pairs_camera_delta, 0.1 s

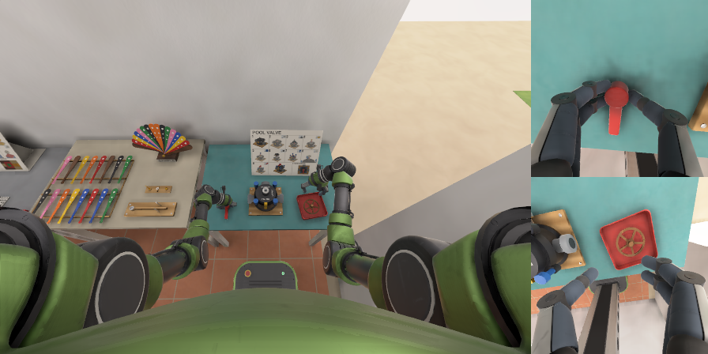R 240 71 923, 0 50 87, 100 7 -4, 60, tips 0 -39 145, 12 38 147, -12 38 147. L -225 172 1076, -3 40 92, 100 0 3, 21, tips 0 18 144, 12 -20 146, -12 -20 147. Base. Head 0 60. Camera 1819, 0 -50 -87

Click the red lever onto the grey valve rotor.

R: position x=+0 y=+0 z=+0 grip=+1 thumb thumb_x=+0 thumb_y=+1 thumb_z=+0 index index_x=+0 index_y=+0 index_z=+0 middle middle_x=+0 middle_y=+1 middle_z=+0 | L: position x=+1 y=-8 z=-11 grip=-15 thumb thumb_x=+0 thumb_y=-34 thumb_z=-20 index index_x=+0 index_y=+29 index_z=-13 middle middle_x=+0 middle_y=+29 middle_z=-14 | base forward=+0 left=+0 turn_left=+0.0 | head pan=-0.1 tilt=+0.0
